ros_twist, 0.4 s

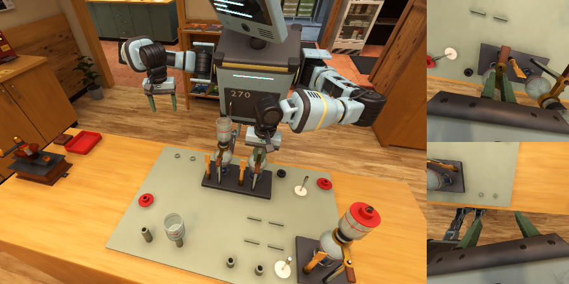R 373 -325 290, 1 1 -100, 30 -95 -1, 72. L 474 71 197, 0 -1 -100, -1 -100 1, 13. Base. Camera 1006 38 750, -71 -18 -68, -24 97 -1

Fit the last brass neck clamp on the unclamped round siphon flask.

right_twist: {linear: {x: 0.000, y: 0.000, z: 0.000}, angular: {x: 0.00, y: 0.00, z: 0.00}}
right_gripper: {position: 0.072}
left_twist: {linear: {x: 0.000, y: -0.001, z: -0.003}, angular: {x: 0.00, y: -0.01, z: 0.00}}
left_gripper: {position: 0.028}
cmd_vel: {linear: {x: 0.000, y: 0.000}, angular: {z: 0.000}}
